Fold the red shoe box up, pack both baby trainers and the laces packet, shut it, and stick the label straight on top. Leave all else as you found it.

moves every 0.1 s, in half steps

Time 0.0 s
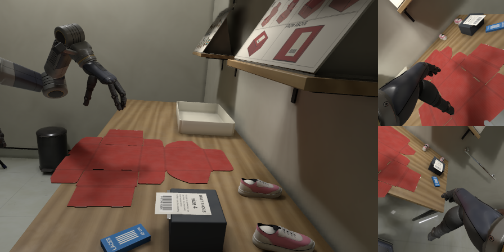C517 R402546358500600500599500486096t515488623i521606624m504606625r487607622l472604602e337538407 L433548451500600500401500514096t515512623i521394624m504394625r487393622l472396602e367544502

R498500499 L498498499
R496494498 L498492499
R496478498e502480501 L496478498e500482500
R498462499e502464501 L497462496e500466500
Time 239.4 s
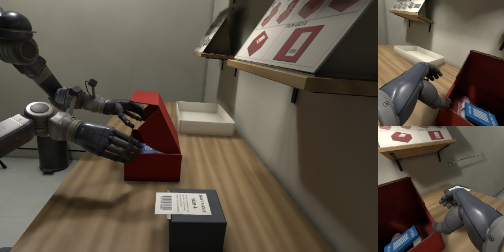C517 R465565408569557545568473431054t515512624i521581625m504581625r488582621l472584609e385570335 L459565474577556469448527419066t515494624i521413625m504413625r488412621l473413610e362565529

R502488476484490530500e535468478 L496486523511510534500e528460532
R502488476483490532500 L496488523511510534500e533454532
R502488476483490532500 L496490523511510534500e532454529
R501488478484488530500 L496490523509510533500e532452525
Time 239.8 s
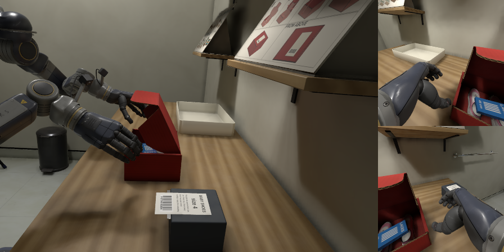C517 R466563402550576541578481440054t515512624i521581625m504581625r488582621l472584609e393562330 L458563479557576470436519426066t515494625i521413625m504413625r488412621l473413610e368555536

R501488478484488530500 L497488521509512533500
R503488479483486527500 L498486520511514529500
R505484482485480519500 L501484519511518522500
R506478485489476512500 L503478515510526515500
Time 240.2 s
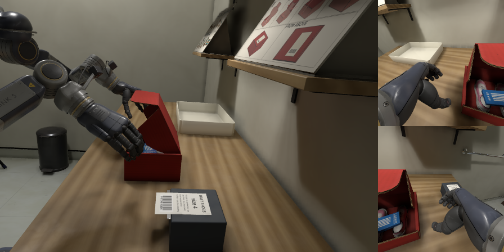C517 R466560398530588537588489453054t515512624i521581625m504581625r488582621l472584609e400554327 L458560484537588471424511436066t515494625i521413625m504413625r488412621l473413610e373545541

R506474485489470508500 L504474514509530509500
R506472489489466503500e497464469 L505472512509532505500e485458524
R509470489490466501500 L505470512510534503500
R509470489491466500500 L506470510510536503500
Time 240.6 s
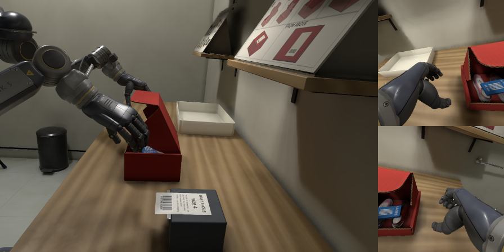C517 R468554395518592535597489477054t515512624i521581625m504581625r488582621l472584609e400546321 L459554487525592469410511458066t515494625i521413625m504413625r488412621l473413610e370536546

R508472490493466501500 L506470510508536502500
R508472490492464502500 L506470510508534502500
R510470490490464501500e504464484 L505472512510534503500
R509470491491466500500e506464485 L506472510510536503500
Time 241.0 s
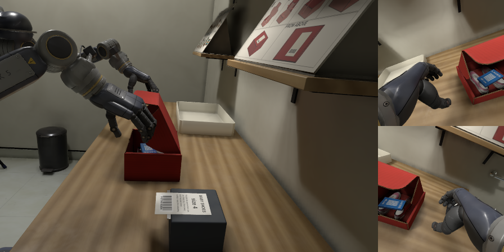C517 R470548393508594533599490505054t515512624i521581625m504581625r488582621l472584609e400539317 L460548489515594470402511485066t515494625i521413625m504413625r488412621l473413610e368529548

R508472490491466500500 L506470510508534502500
R506474489490468501500 L506472510508532502500e510474503
R506476494493474501500 L503478506506528501500
R502482496496480500500 L503484504504520502500
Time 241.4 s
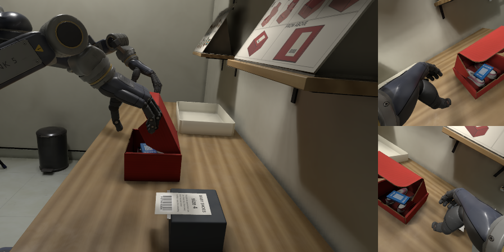C517 R471543392501596528596491527054t515512624i521581625m504581625r488582621l472584609e402533315 L461543491507596472401509508066t515494625i521413625m504413625r488412621l473413610e370524549

R499490497498488499500 L501490503504510502500
hold
hold
hold
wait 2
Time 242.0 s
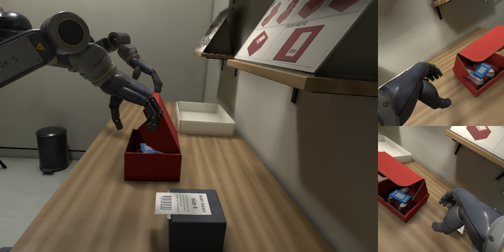C517 R471542391500596528595491531054t515512624i521581625m504581625r488582621l472584609e402533315 L461542491506596473401508510066t515494625i521413625m504413625r488412621l473413610e371523549

hold
R498500499
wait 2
R509506505499496502500 L506484485504498500500
R523516513499490502500 L516466470512494502500
R541528520500484504500 L530450455520488504500
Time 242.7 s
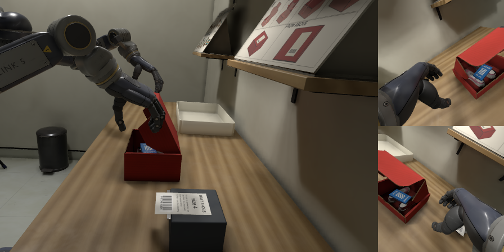C517 R474544393498596527594492534054t515512624i521581625m504581625r488582621l472584609e404533317 L463539488505597478401507509066t515494625i521413625m504413625r488412621l473413610e376518548

R556536526502480505500 L539436442526484503500e592396457
R566542530502476505500 L540434431526484503500e596394439
R571546532500472504500 L536442426523486504500e593426426
R571548537500472504500 L525464418515492502500e585466424
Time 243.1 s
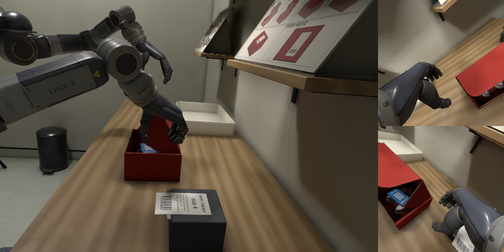C517 R488554399488596526586497551054t515512624i521581625m504581625r488582621l472584609e414534327 L472526475503600497400503498066t515494625i521413625m504413625r488412621l473413610e396498536

R569546540500474504500 L514486407507496499500
R556548543500476504500 L509500405
R540552547501482503500 L507504401
R520554547500490500500 L507508401e548488426
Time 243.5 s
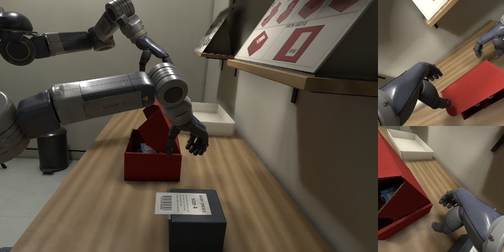C517 R501565409480595524576500565054t515512624i521581625m504581625r488582621l472584609e425533344 L475525454503600500400503496066t515494625i521413625m504413625r488412621l473413610e410495520

R501552544500496500500 L507512404
R491544534 L506522414
R486536522e496516507 L502536430
R485526510e495510497 L494540458
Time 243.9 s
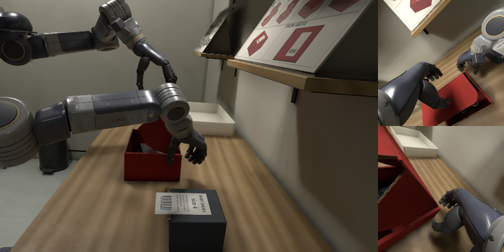C517 R500575416479595523574500567054t515512624i521581625m504581625r488582621l472584609e425537348 L477530435503600500400503496066t515494625i521413625m504413625r488412621l473413610e418495506

R486518501 L485538482
R487512499 L477536496
R491508500 L475534500
L475536500500500496500
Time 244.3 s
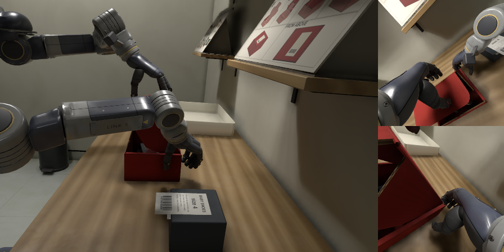C517 R498579417479595523574500567054t515512624i521581625m504581625r488582621l472584609e423539347 L474537432504600500400504496066t515494625i521413625m504413625r488412621l473413610e419499506

L478538499501500494500e498514512
L484538500500500491500e498510508
R497498501 L493538501501500487500
L504538502500500484500
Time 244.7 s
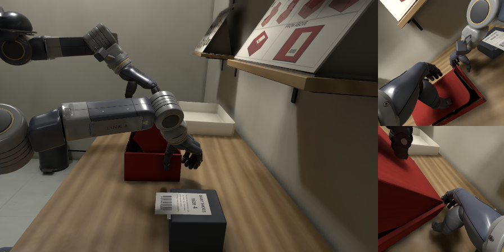C517 R498579416479595523574500567054t515512624i521581625m504581625r488582621l472584609e423539347 L471547432511599501401511496066t515494624i521413625m504413625r488412621l473413610e419502508

L512536502500500484500
L519532503501500482500t501499500
L516532504501500482500t501498500
L504534502501500482500t501497500
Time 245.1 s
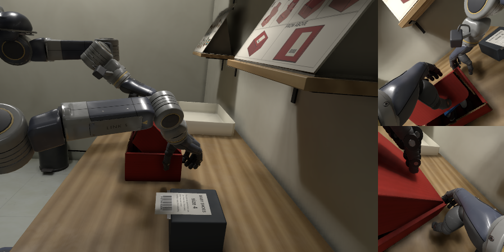C517 R498579416479595523574500567054t515512624i521581626m504581625r488582621l472584609e423539347 L474554432523597501403523496068t515496624i521413625m504413625r488412621l473413610e419507509

L490538501501500482500e501518498
L481540501501500478500t500496500
Ri501500500 L477540501502500476500
L479534500501500478500
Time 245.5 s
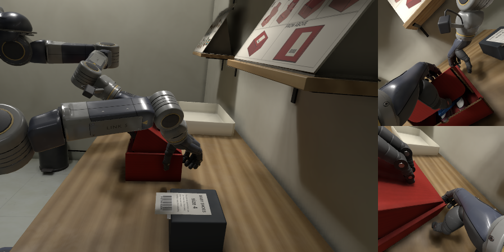C517 R498579416479595523574500567054t515512624i521582626m504581625r488582621l472584609e423539347 L472562432539592501408539497068t516495624i521411625m504412625r488412621l473413610e419512508

L484526500500500484500t499496500
L490514501i500504501
L496506500i500505501m500503501
Li500504500m500501500r500503500l499499499
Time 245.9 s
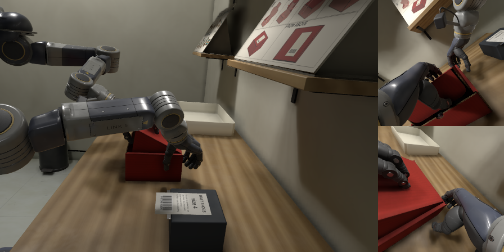C517 R498579416479595523574500567054t515512624i521582626m504581625r488582621l472584609e423539347 L470565432546589501411546497070t515495624i521410625m504410625r488412621l473413610e419515508

Ri500499499 L497502501502500501500t500492500i500505500m500502500r500504500l499501499
Lt500490500i500505500l499501499
Ri500499500 L499502502t500491500m500503500r500501500l499499499
Lt500493500i500506500l499497498
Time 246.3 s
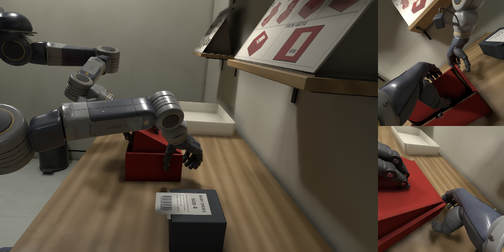C517 R498579416479595523574500567054t515512624i521582625m504581625r488582621l472584609e423539347 L470565432546589501411546497066t515492624i521410625m504410625r488414621l473417611e419515508

Lm500502500l499497498
R497496501 Lt500495500l499497498
Lt500497500i500504500l499497498
R497498501 Lt500498500m500501500l499496498
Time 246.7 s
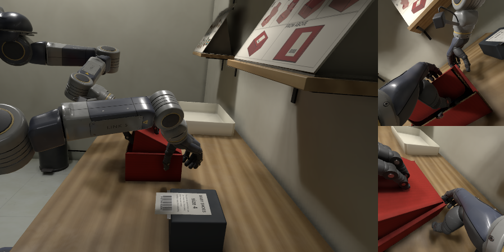C517 R498579416479595523574500567054t515512624i521582625m504581625r488582621l472584609e423539347 L470565432546589501411546497066t515492624i521410625m504410625r488414621l474418611e419515508

Ri499499500 Lt500499500i500503501l499496498
Ll499496498
Lt500499500i500502500l499497498
Lt500496500i500504500m500502500l499497498
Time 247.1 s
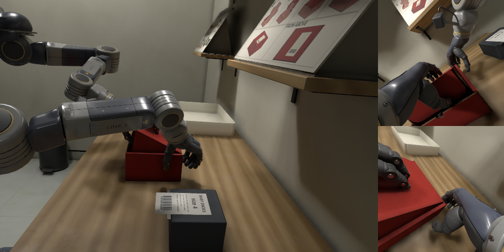C517 R498579417479595523574500567054t515512624i520581625m504581625r488582621l472584609e423539347 L470565432546589501411546497068t515493624i521410625m504410625r488413621l474418611e419515508

Lt500492500i500506500m500503500l499497498
Rt500503500i501499500m500498500r500498500l500497500 Lt500493500i500505500m500502500l500501500
R503490499t500511500i501500500m500490500r500489500l500489500 L496502503500498504500t500498500i500502500m500501500l500498500
R510480499500498500500t501508499i500496500m500499500r500494500l500495500 L492500502499498511500t500502500i500499500m500499500r500499500l500498500
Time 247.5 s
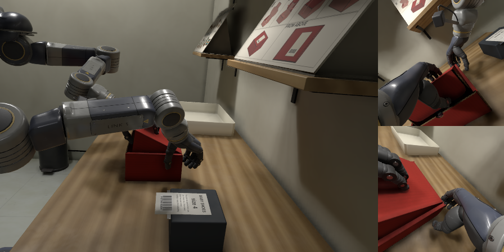C517 R498577416479595523574500567045t515518624i521581625m504576625r487576622l472576609e424539347 L470565432544590501411544497068t515493624i521409625m504410625r488413621l474420611e419515508

R515462494t502523495i500486498m500495499r500496500l500497500 L489500503499498518500t500504500i500498500m500498500r500498500l499495499
R516446488t504536487i499476495m500491497r500497500l500498500 L485500506500498525500i500498500m500498500r500498500e498484508
R513436480t499499501i500498500m500496500r500496500l500496500 L483500506499498531500
R510434474i500503502m500498502 L485498503500500534500m500501500
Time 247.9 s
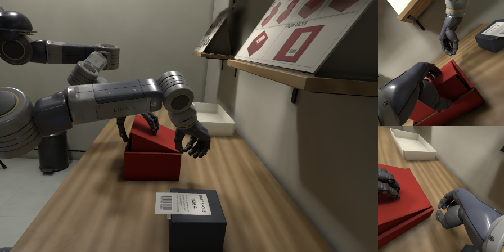C517 R502566413479595523574500567017t516537621i520567624m504571624r488572621l472573609e426532348 L466565433526596501404526496076t516497624i521405625m504405625r488410621l473415611e419512509

R505448475m500500502 L486502501499500536500i500502500
R502464483 L487502499498500533500
R497480485499502497500 L488504498498500529500i500503501m500504501e502496496
R490492481499506493500 L489508499499500522500m500505501
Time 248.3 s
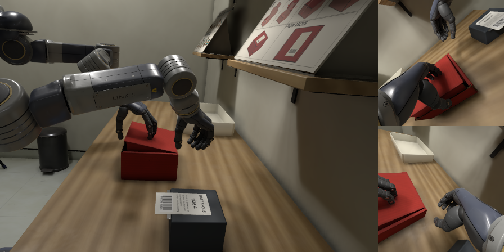C517 R503559409481595523575499567031t515524624i521570625m504570625r488571621l472573609e427529346 L463566433504600500400504495076t516496624i521407625m504404625r488410621l473415610e419512509

R483498468498514487500e470516447 L492512498500500516500i500500501
R477498455498520483500 L496516500499500511500m500506500
R473498446500522479500 L496516500499500506500i500500499
R472498443499524477500 L497514501500500504500m500505500
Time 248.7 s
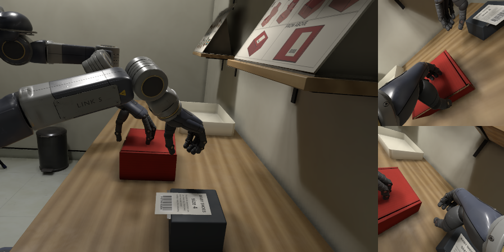C517 R499559398498597524583488554031t515524624i521570625m504570625r488571621l472573609e418534332 L462569432497600500400497496073t516496624i521408625m504408625r488410621l473415610e419513509

R472498443499524477500 L497512501500500504500
R472498443499524477500 L496510503
R470500442497526476500e433534456
R470500442497526476500e431534464 L496506503501500503500m500502501
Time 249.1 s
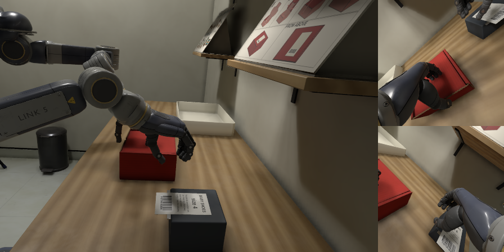C517 R494559385521596521589472537031t515524624i521570625m504570625r488571621l472573609e403542321 L462569432496600499400496496073t516496624i521408625m504408625r488410621l473415610e419514509

R472498443499524477500e431542476 L498496504
R475498443499524477500e432548487 L498482504m500502501
R475500443497526476500e431552496 L502466513500506500500m500501500
R474500444497526476500 L506456526498512499500t500501500i500501501r500498500l500496499
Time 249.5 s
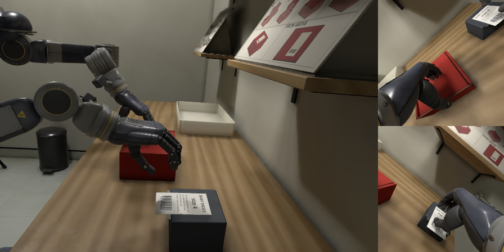C517 R489559371542590514587456520031t515524624i521570625m504570625r488571621l472573609e387553317 L463565434495600500400495499072t516496624i521408625m504410625r488410621l473415610e418512510

R473498449499524477500 L509460542496520498500m500499500l499494498e474486552
R474500452498522478500 L514472553495528497500r500499500l499494498e462494566
R482500463497516485500 L518480562495532497500i500501500l499496499e455506569
R488500475499512490500 L517486564495534497500e453512565
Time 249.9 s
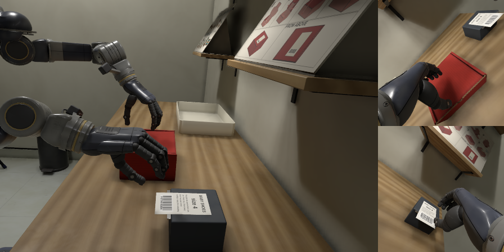C517 R485558361556583506582444508031t515524624i521570625m504570625r488571621l472573609e373564322 L466559446496600498402497520072t515497624i521409625m504410626r488409621l473410609e411511523

R493498487 L519486565496536495500l500496499
R496500495499502497500 L517486564497536496500
L517486564496534498500
L517486564495534497500
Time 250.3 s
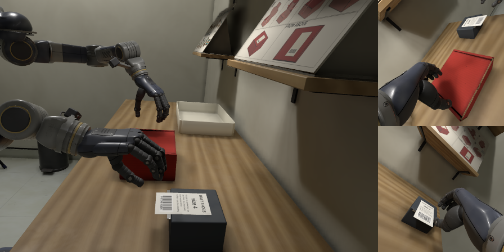C517 R485559360558582505581442507031t515524624i521570625m504570625r488571621l472573609e371566323 L471556460497600495411500545072t515497624i521409625m504410626r488409621l473409608e400514534

L519486565496536495500
L519488565497536496500e478520515
L517488560496534498500
L516488554496530498500
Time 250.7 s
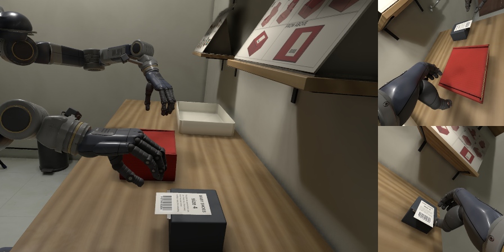C517 R485559360557582505581442507031t515524624i521570625m504570625r488571621l472573609e371566323 L475553473498600492426504567072t515497624i521409625m504410626r488409621l473409608e395519538

L511492543497524496500
L505494528499518497500
R497498501 L501496514
hold
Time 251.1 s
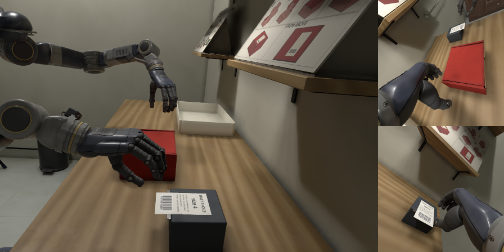C517 R485559360557582505581442507031t515524624i521570625m504570625r488571621l472573609e371566323 L477552479498600491433505574072t515497624i521409625m504409626r488409621l473409608e395522537

L497498501500500500500
hold
Lt500497500i500502500m500502500r500503500l499503501
R495510502500500496500 Lt500488500i500511500m500511500r500511500l499511501
R491524504500500491500 Lt500487500i500512500m500512500r500512500l499511500
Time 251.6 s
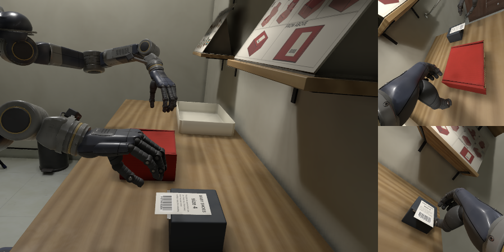C517 R485559360558581505581442507031t515524624i521570625m504570625r488571621l472573609e370567324 L477552479498600491433505574070t516495624i521411625m504411626r488411621l473412609e395522538

R485542506502500485500 Lt499488500i500512500m500512500r500512500l500508499
R483556506502502476500 Lt499490500i500512500m500512500r500512500l500509499
R489554508502502476500 Lt500491500i500512500m500513500r500512500l500512500
R500542509502500483500 Lt500491500i500507500m500506500r500510500l500505500
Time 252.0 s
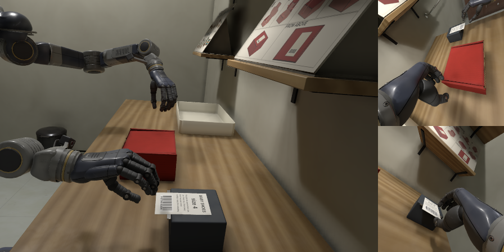C517 R482569362569573505572431505031t515524624i521570625m504570625r488571621l472573609e357578338 L477552479498600491433505574037t515480624i521428626m504428626r488427621l473426609e395522538

R514530508500500491500 Lt500496500i500506500m500505500r500505500l500505500
R525518505 Lt500497500l500502500
R529510502 Li500502499m500502499
R527506501 Lt501490498i500505499m500504499
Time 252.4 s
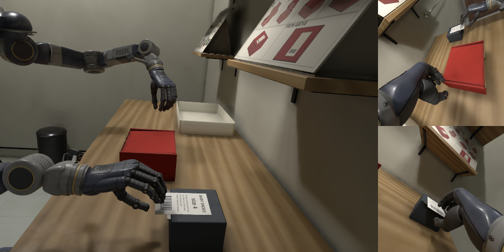C517 R488575363573569505568427505031t515524624i521570625m504570625r488571621l472573609e359580342 L477552479498600491433505574024t515474624i521435625m504435626r488434621l473432609e395522537

R521504500 Lt500499500i500501500m500501500
R512502500 Lt500494499i500503500m500502500
R504502500 Lt499502501i500498501m500499501
L498498499m500499500
